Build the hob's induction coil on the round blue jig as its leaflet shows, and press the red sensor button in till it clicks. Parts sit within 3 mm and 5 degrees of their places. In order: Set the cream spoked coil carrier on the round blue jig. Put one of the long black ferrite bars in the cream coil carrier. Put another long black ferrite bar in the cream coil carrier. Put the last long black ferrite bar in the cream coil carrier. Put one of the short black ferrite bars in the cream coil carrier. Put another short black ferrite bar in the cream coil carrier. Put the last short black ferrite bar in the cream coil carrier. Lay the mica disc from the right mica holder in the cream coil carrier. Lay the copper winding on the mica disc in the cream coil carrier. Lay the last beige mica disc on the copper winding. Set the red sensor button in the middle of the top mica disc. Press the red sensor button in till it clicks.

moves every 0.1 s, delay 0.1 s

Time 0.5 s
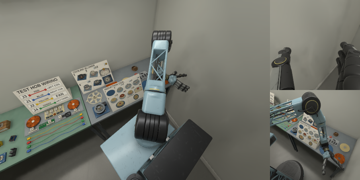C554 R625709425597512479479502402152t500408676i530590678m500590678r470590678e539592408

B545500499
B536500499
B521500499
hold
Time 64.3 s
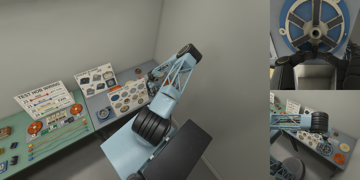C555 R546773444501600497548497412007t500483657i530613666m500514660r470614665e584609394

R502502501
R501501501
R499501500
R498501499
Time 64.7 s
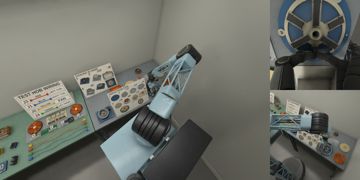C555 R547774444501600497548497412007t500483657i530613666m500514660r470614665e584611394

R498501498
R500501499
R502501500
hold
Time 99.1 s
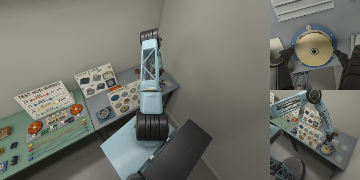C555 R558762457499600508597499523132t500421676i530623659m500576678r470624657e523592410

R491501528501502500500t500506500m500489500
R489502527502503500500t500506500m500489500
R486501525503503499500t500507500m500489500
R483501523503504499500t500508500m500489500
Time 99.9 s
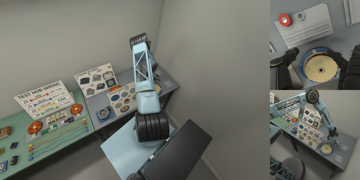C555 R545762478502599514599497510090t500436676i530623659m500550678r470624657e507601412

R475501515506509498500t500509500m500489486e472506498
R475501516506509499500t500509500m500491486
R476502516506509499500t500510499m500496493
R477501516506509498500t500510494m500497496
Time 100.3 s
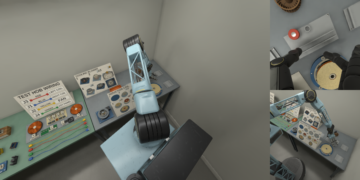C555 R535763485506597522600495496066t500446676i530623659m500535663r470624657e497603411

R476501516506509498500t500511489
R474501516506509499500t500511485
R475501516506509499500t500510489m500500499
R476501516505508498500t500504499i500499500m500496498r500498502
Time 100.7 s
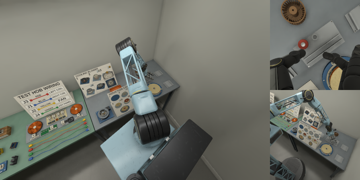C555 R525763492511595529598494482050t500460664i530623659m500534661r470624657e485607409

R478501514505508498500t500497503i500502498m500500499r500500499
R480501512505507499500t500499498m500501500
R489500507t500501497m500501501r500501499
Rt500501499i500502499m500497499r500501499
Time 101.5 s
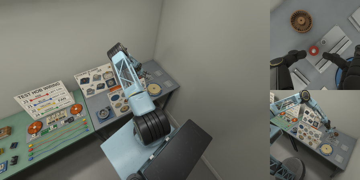C555 R516764498516593534595494471047t500463660i530624657m500533660r470622659e471614406

R501518501t500501499i500494505m500496499r500497502
R501522501t500499500i500499500m500500501r500501499
R500520501t500501499i500501499
R499516500i500505496m500502501
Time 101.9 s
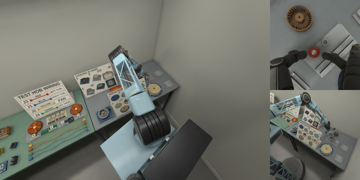C555 R516771499516593533595494471044t500464659i530618663m500531660r470623658e472620406

R499512499i500508493
R500507500i500504496
R500503500
hold
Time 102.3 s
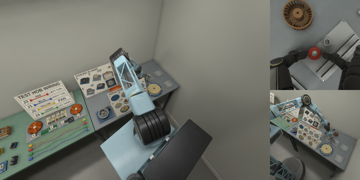C555 R516776499516593533595494471045t500464658i530625657m500533660r470624657e473625407

Rm500498500
Rt500503500m500495500
Rm500495500
Rt500503500m500495500
Rt500505500m500495500
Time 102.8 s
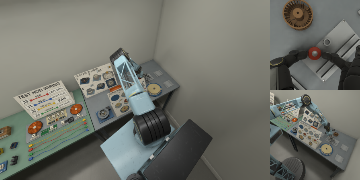C555 R516776499516593534595494471040t500466658i530625656m500529660r470624657e473625407

Rt500505500m500495500
Rt500501500m500499500
Rt500501499i500497503m500496498r500498502
Ri500493506r500494505
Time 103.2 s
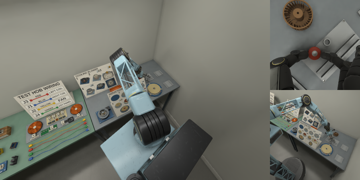C555 R516776499516593534595494471035t500468659i530625656m500527661r470624657e473625407

Rt500503499i500493506m500495498r500493506
Ri500492506r500492506
Ri500492506r500492506
Ri500492506r500492506
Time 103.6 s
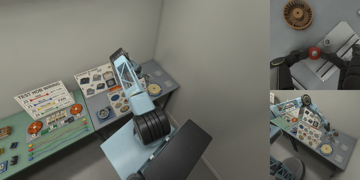C555 R516776499516593534595494471034t500469658i530617663m500526660r470617663e473625407

R500498500i500493505r500493505
R500488500
R501478500
R510471498
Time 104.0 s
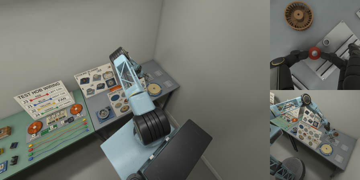C555 R516772499516593534595494471034t500469658i530609669m500525660r470609669e473623407

R522471495500498500500
R536481492500497500500
R545493490499496500500e547478511
R545500489499495500500e555484511
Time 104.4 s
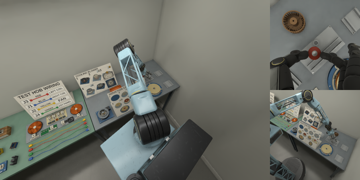C555 R527763496516593535596493474034t500469658i530609669m500525660r470609669e481609409

R539501488500495501500e559482508
R536500486500496501500e564481505
R532500485500496500500
R525500483500496500500
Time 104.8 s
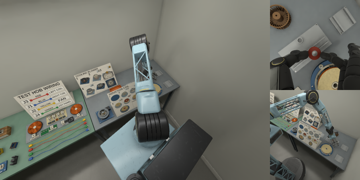C555 R544763491513593535598493481034t500469658i530609669m500525660r470609669e506602412

R518500481499497501500
R516499480499497501500
R515500480500497501500e553492491
R515500474500497501500e555492488
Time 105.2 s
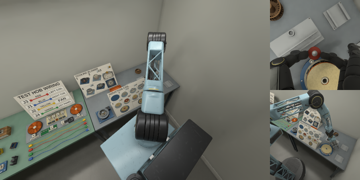C555 R552763483512593535599493486034t500469658i530609669m500525660r470609669e532596410

R513500465500496501500e552492486
R511500458500495501500e550490483
R509499453500495501500
R507500451500495501500
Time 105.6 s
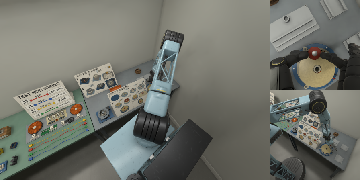C555 R558763468509593536599493492034t500469658i530609669m500525660r470609669e554592405

R505500459500495501500
R503500471
R501500485
R500500495499499500500
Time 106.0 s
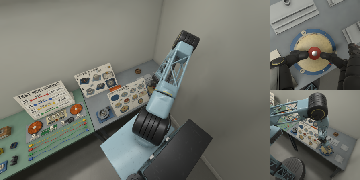C555 R559763452507593537600494497034t500469658i530609669m500525660r470609669e571590397

hold
R501500500500500500500
R500500500
hold
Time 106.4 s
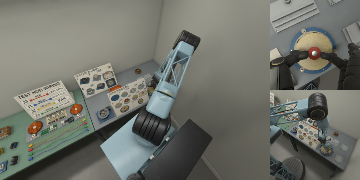C555 R560763452507593537600494498034t500469658i530609669m500525660r470609669e572589396

R500501500
R501508499498500497500
R502514499497500495500
R499515500498500496500
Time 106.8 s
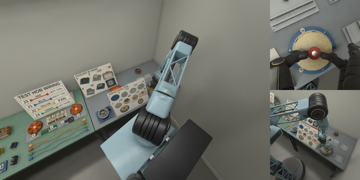C555 R560765452509593535600491498034t500469658i530609669m500525660r470609669e570590398

R499512499
R501509499
R501508499
hold
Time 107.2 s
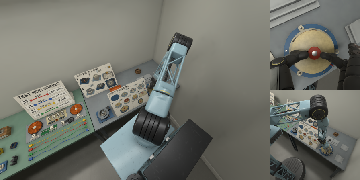C555 R560770452511593534599489498033t500469658i530609669m500525660r470609669e565594401

R500502500
hold
hold
Rt500504498m500494498
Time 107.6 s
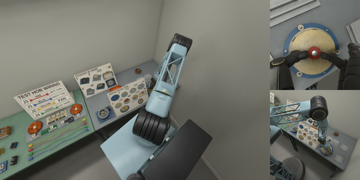C555 R560771451511593534599489498034t500469658i530609669m500525660r470609669e566596401

Rt500510495m500484493
R500501500t500514493i500496502m500478489r500496502
R500502500t500511495i500493504m500483492r500492504
R500505500i500492505r500492505
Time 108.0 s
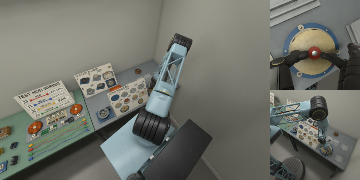C555 R560771451511593534599489498033t500469658i530607670m500526660r470607670e566596401

R500507500t500512495i500492505m500480491r500492504
R500510499t500514494i500494503m500477489r500493504
R500513499t500516493m500474486r500495502
R500515499t500517492m500471484r500497501
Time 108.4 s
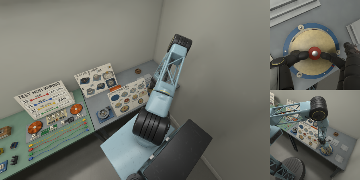C555 R560772452512593535599488498034t500470657i530598675m500526660r470597675e566597402

R501516499t500519492i500497501m500468483r500498501
R501516499m500468483
R501515499
R501511499m500468484
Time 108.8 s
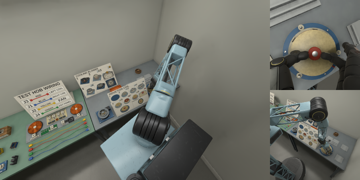C554 R560772453511593535599489498034t500469656i530595676m500527659r470596676e567598402

R501506499
R501502499
R500498499
R500498499
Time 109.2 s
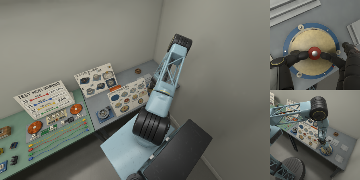C555 R560772452511593534599489498033t500469657i530595676m500526660r470595676e566596401

hold
Rt500519491m500471483r500499500
Rt500517492i500498501m500474485
Rt500513494i500494503m500479489r500494502
Rt500509496i500491504m500484492r500491503
Rt500506497i500492503m500490495r500491503
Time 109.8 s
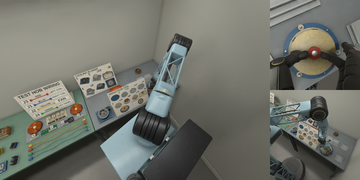C555 R560771451511593534599489498033t500469658i530592678m500525661r470592677e566596401

R500498500t500504498i500497501m500493496r500496502
R500497500i500503499r500502500
R500496500i500506498r500505498
R500495500i500506497m500494496r500506498
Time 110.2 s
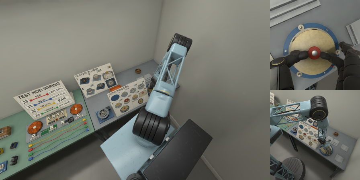C555 R560771451511593534599489498033t500469658i530588679m500525661r470589679e566596401

Rt500503498i500506497m500494497r500506497
Rt500504499i500506497m500496499r500506498
Ri500507497r500506497
Ri500507497r500507497
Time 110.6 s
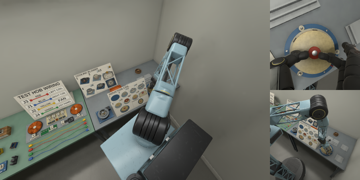C555 R560770451511593534599489498026t500470658i530595676m500519658r470596676e566595401

Ri500507497m500500501r500507496
Ri500506497r500507496
Ri500506497r500506497
Ri500505497r500504498
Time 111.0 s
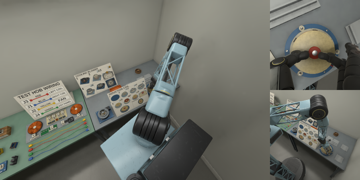C555 R560770451511593534599489498025t500471658i530603672m500519659r470604672e566595401

Rt500499501i500507495m500505502r500507496
R501499499t500493504i500513491m500513505r500513491
Rt500490505i500516489m500518507r500516489
R500497500t500490504i500514490m500515505r500514489
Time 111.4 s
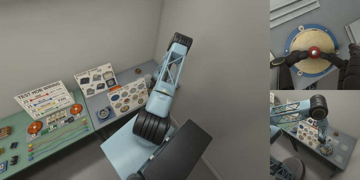C555 R560769451511593534599489498035t500468660i530614666m500527662r470614666e566594401

R500486500t500494502
R500473499
R499463497i500502498
R498457494
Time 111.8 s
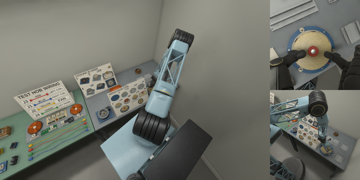C555 R560762451511593534599489498054t500461663i530624658m500538666r470623659e565588399

R498453493
R498453491t500499500
R498461492
R498472494499500500500
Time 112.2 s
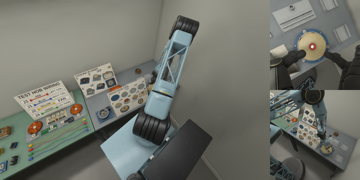C555 R559742448511593535599489498055t500460663i530625657m500538666r470623659e561570393

R499485498
hold
R500500500
hold
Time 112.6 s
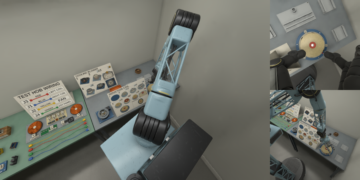C555 R559737446511593534599489498056t500459664i530625657m500538666r470623659e557562390

hold
hold
hold
hold
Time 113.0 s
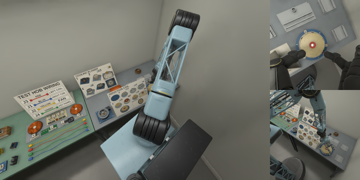C555 R559737446511593534599489498056t500459664i530625657m500538666r470623659e557562390

hold
hold
hold
hold
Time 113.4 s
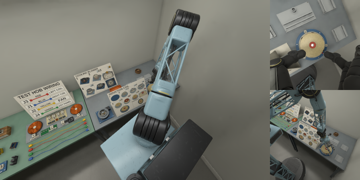C555 R559737446511593534599489498056t500459664i530625657m500538666r470623659e557562390

done
